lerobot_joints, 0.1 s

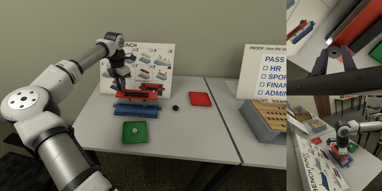R joints -59 105 86 81 76 96 12, 792 165 114, 1 0 -100, -59 -81 0, 30. Torso joints 494. Base. Head 5 40. Camera 255 7 515, 76 6 -64, 8 -100 0
{"j1.pos": -58.6, "j2.pos": 104.8, "j3.pos": 85.6, "j4.pos": 81.1, "j5.pos": 76.0, "j6.pos": 96.1, "j7.pos": 12.2, "grip.pos": 27, "t1.pos": 493.9, "forward.pos": 0.0, "left.pos": 0.0, "turn_left.pos": 0.0, "pan.pos": 4.6, "tilt.pos": 40.0}

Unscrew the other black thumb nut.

{"j1.pos": -58.9, "j2.pos": 106.5, "j3.pos": 87.6, "j4.pos": 81.1, "j5.pos": 74.0, "j6.pos": 94.3, "j7.pos": -18.2, "grip.pos": 20, "t1.pos": 493.9, "forward.pos": 0.0, "left.pos": 0.2, "turn_left.pos": 0.0, "pan.pos": 4.5, "tilt.pos": 40.0}
